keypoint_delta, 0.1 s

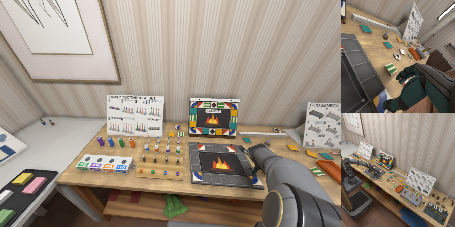R 434 544 302, 1 100 1, 98 -1 20, 53, tips 13 6 105, 17 72 105, 3 72 105. Base. Camera 616, 0 55 83, 100 0 0

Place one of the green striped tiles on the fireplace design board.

R510492516500500485499500517t500500500i500501500m500500500 B500500500
